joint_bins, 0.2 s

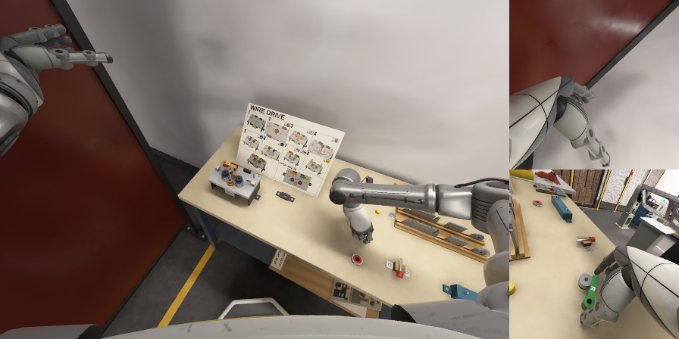R joints 39 57 -79 100 75 -95 -130, 412 -421 26, 6 -25 -97, -98 -18 -1, 53, tips 11 4 134, 17 98 136, 7 47 80, -11 43 71. L joints 24 72 12 144 -147 76 -41, 552 290 635, 83 -56 -10, -56 -82 -7, 104, tips 9 10 133, 25 -112 135, 6 -113 135, -11 -113 131. Torso joints 890. Base. Camera 130 -4 782, 62 -3 -78, -5 -100 0

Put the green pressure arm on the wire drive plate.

128 128 128 127 128 128 127 114 128 131 128 128 125 128 128 128 128 128 128 128 128 128 128 128 128 128 128 255 128 128 128 128 128 128 128 128 128 128 128 128 128 128 128 128
